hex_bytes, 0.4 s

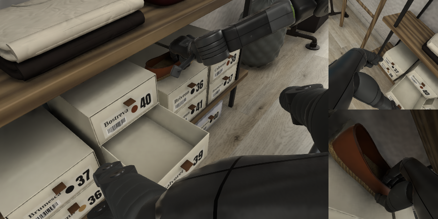R 30 423 696, 2 88 48, -60 -37 70, 7, tips 15 33 124, 21 52 125, 4 56 125, -13 62 121, -28 52 109. L 18 106 88, -13 58 80, 92 -23 32, 96, tips 15 12 123, 21 -106 124, 4 -106 125, -13 -107 122, -28 -104 102. Camera 654, -4 67 74, 100 6 0

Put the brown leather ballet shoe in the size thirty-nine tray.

7E080F7B1800800800FFF8008008008008008008008008007FF7F47F7800800800800800800800800800000800800800800800800800800800800800800800800800
